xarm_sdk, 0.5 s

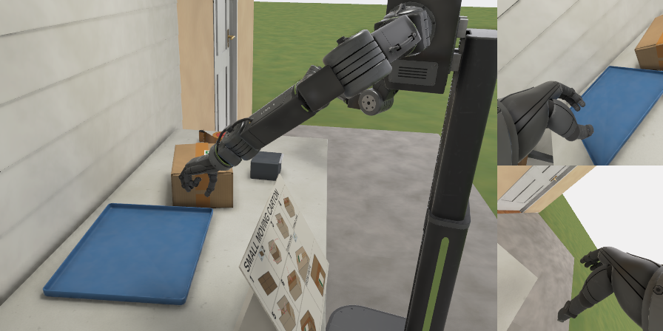R 430 -554 256, -18 -41 -89, 17 -91 39, 81, tips 13 -10 103, 18 89 104, 4 89 105, -11 90 102, -24 88 86. L 479 469 263, 18 -8 -98, -98 -4 -17, 34, tips 13 -16 104, 20 -62 105, 6 -63 105, -8 -34 56, -18 -33 50. Base. Camera -2 1319 746, 35 -85 -40, -92 -39 1
right.set_servo_cartesian([429.8, -553.9, 256.3, 156.6, 13.4, 5.1])
right.set_gripper_position(850)
right.move_thumb(12.7, -10.2, 103.3)
right.move_index(18.1, 88.9, 104.0)
right.move_middle(3.6, 89.4, 105.3)
right.move_ring(-10.6, 90.0, 102.4)
right.move_little(-23.7, 87.7, 85.9)
left.set_servo_cartesian([479.0, 468.6, 262.9, -170.0, -4.7, -88.3])
left.set_gripper_position(357)
left.move_thumb(12.5, -16.1, 104.3)
left.move_index(19.6, -62.3, 105.1)
left.move_middle(5.5, -62.8, 105.4)
left.move_ring(-8.2, -33.7, 55.9)
left.move_little(-18.2, -32.8, 50.4)
base.move(0.0, 0.0, 0.0)

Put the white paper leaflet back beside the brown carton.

right.set_servo_cartesian([429.4, -553.5, 256.7, 156.6, 13.4, 5.1])
right.move_thumb(12.6, -10.5, 103.7)
right.move_middle(3.6, 89.5, 105.3)
right.move_ring(-10.6, 90.6, 102.4)
right.move_little(-24.0, 88.3, 85.2)
left.set_servo_cartesian([350.1, 520.9, 290.5, -199.2, 0.5, -80.3])
left.set_gripper_position(359)
left.move_thumb(12.6, -15.4, 104.5)
left.move_index(19.6, -62.0, 105.2)
left.move_middle(5.5, -63.3, 105.0)
left.move_ring(-7.8, -33.7, 55.4)
left.move_little(-18.1, -32.8, 50.5)
